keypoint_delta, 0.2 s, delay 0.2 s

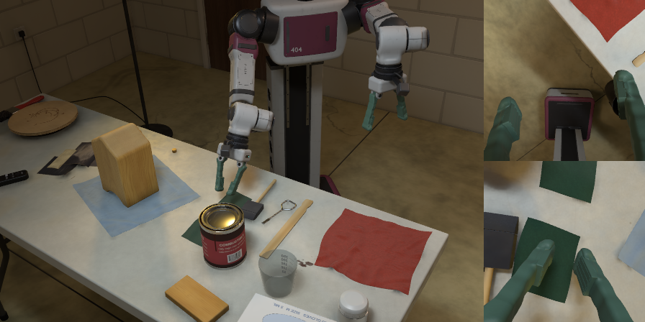R -96 858 1161, -28 87 -41, -82 0 57, 23. L 331 671 1171, 2 100 -9, -89 -3 -45, 100. Camera 908, -3 55 83, 100 6 0

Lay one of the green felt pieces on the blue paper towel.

R499519501501501501501500501 L500501500
